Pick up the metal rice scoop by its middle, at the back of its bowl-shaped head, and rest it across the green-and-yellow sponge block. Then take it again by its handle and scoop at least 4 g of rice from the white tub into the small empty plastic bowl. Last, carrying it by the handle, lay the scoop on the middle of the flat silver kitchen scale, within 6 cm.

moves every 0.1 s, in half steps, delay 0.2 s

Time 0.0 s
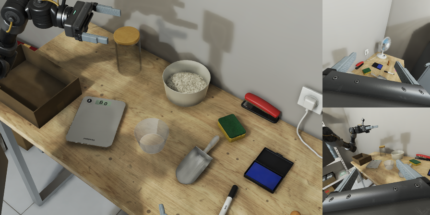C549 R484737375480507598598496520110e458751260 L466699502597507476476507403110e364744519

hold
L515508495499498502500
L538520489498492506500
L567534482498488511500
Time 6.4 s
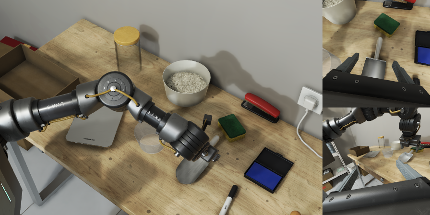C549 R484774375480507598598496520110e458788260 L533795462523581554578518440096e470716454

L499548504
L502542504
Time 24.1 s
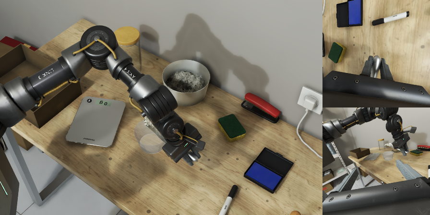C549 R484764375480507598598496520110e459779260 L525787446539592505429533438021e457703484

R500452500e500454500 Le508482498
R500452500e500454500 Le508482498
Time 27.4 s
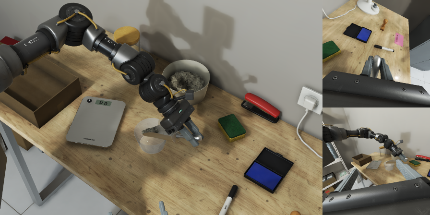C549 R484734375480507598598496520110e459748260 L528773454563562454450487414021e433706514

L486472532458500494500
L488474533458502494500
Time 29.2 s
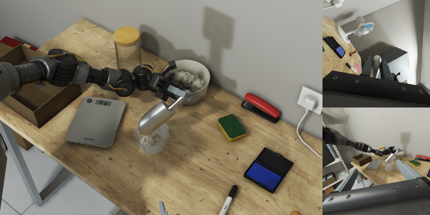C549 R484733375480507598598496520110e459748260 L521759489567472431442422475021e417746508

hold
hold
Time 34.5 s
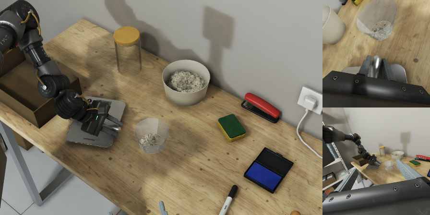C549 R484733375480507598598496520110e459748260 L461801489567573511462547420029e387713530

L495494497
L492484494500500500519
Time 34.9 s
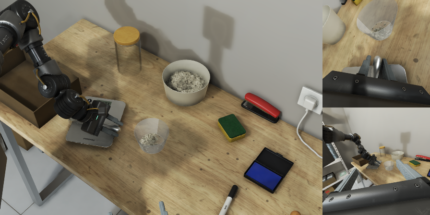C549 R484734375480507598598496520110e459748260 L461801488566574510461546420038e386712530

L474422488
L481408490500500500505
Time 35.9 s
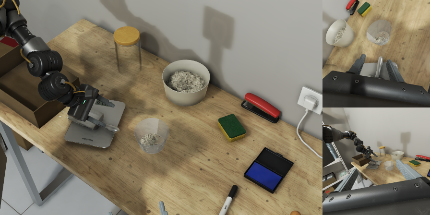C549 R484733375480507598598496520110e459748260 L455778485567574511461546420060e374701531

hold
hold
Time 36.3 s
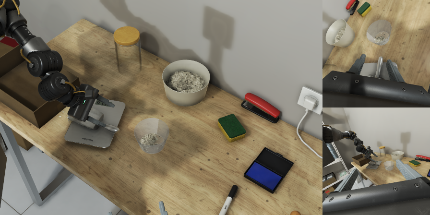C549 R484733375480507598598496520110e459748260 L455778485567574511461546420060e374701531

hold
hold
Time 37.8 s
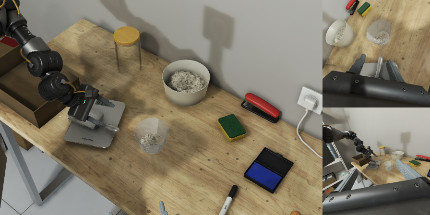C549 R484733375480507598598496520110e459748260 L455778485567574511461546420060e374701531

hold
hold
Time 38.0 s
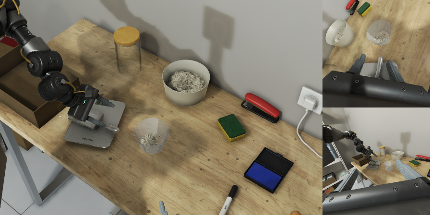C549 R484733375480507598598496520110e459748260 L455778485567574511461546420060e374701531

hold
hold
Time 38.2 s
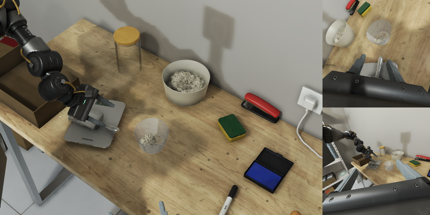C549 R484733375480507598598496520110e459748260 L455778485567574511461546420060e374701531

hold
hold
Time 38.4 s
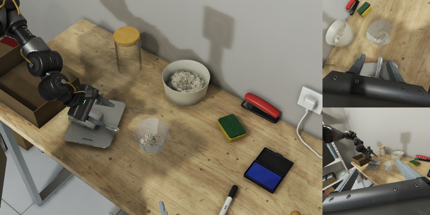C549 R484733375480507598598496520110e459748260 L455778485567574511461546420060e374701531

hold
hold
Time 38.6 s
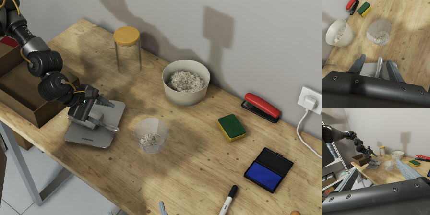C549 R484733375480507598598496520110e459748260 L455778485567574511461546420060e374701531

done
